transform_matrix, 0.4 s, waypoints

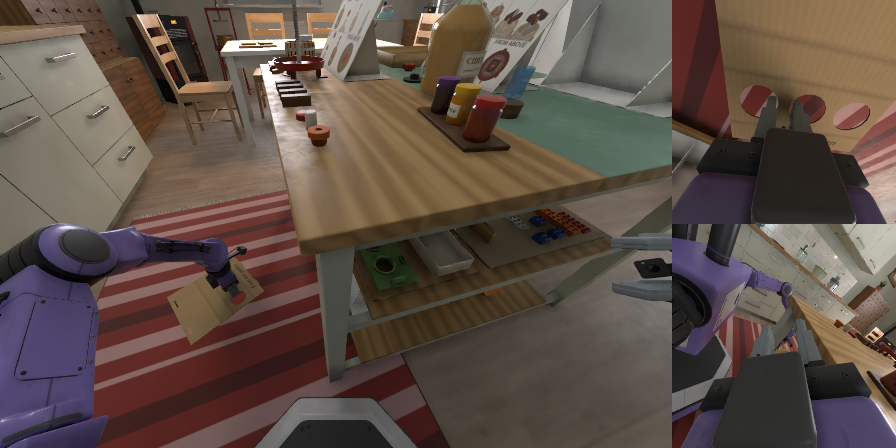R 258 -292 792, 0 100 0, 71 0 70, 34. L 545 364 255, 0 0 -100, 70 71 0, 23. Base. Camera 132 -1 970, 72 0 -69, 0 -100 0
right matrix: -0.705 0.709 -0.002 0.258 -0.005 -0.002 1.000 -0.292 0.709 0.705 0.005 0.792; gripper: 0.034
left matrix: -0.712 0.702 0.002 0.545 0.702 0.712 0.002 0.364 0.000 0.003 -1.000 0.255; gripper: 0.023
base: 0.000 0.000 0.000

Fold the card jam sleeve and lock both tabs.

right matrix: -0.705 0.709 -0.002 0.258 -0.005 -0.002 1.000 -0.292 0.709 0.705 0.005 0.830
left matrix: -0.711 0.703 0.000 0.545 0.703 0.711 -0.001 0.363 -0.001 -0.001 -1.000 0.294; gripper: 0.018
